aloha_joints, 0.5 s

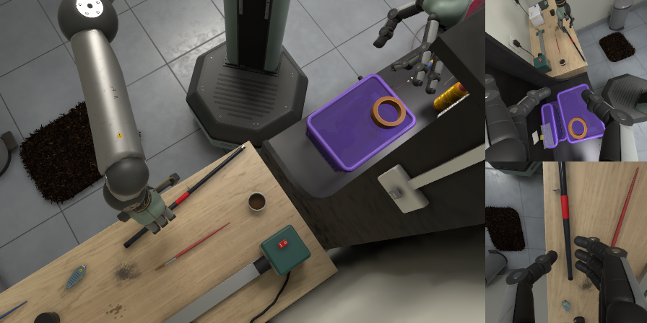R joints 94 2 -114 38 -76 21 75, 691 -100 74, 2 3 -100, 59 80 4, 27, tips 0 -23 145, 23 21 146, 0 21 146, -23 21 146. L joints 86 120 -42 144 -60 42 165, 339 326 382, 53 -48 -70, -83 -44 -33, 49, tips 0 34 145, 23 -103 129, 0 -32 147, -23 -103 129. Torso joints 682. Camera 771 132 1011, -26 -5 -97, -21 98 1
[1.506, 2.086, -0.732, 2.508, -1.043, 0.731, 2.879, 0.39, 0.000, 0.034, 0.145, 0.023, -0.103, 0.129, 0.000, -0.032, 0.147, -0.023, -0.103, 0.129, 1.633, 0.034, -1.982, 0.672, -1.319, 0.371, 1.315, 0.21, 0.000, -0.023, 0.145, 0.023, 0.021, 0.146, 0.000, 0.021, 0.146, -0.023, 0.021, 0.146, 0.682]

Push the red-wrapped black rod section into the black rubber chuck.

[1.505, 2.086, -0.731, 2.508, -1.043, 0.731, 2.879, 0.39, 0.000, 0.034, 0.145, 0.023, -0.103, 0.128, 0.000, -0.033, 0.147, -0.023, -0.103, 0.128, 1.572, -0.042, -2.090, 0.565, -1.261, 0.447, 1.323, 0.22, 0.000, -0.024, 0.144, 0.023, 0.022, 0.146, 0.000, 0.022, 0.146, -0.023, 0.022, 0.146, 0.682]
